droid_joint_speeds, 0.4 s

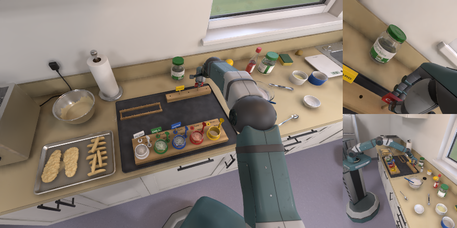R joints -43 60 55 28 0, 610 531 92, 0 0 -100, 73 68 0, 4, tips 15 35 125, 24 53 125, 7 56 125. Torso joints 707. Base. Head 40 55. Camera -4 220 738, 44 37 -82, 64 -77 0

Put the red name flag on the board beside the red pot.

[0.00, -0.02, 0.00, 0.02, 0.00, 1.00, 0.004, 0.021, -0.008, -0.002, -0.009, -0.004, 0.000, -0.010, -0.004, 0.000, 0.000, 0.000, 0.000, 0.00, 0.00]
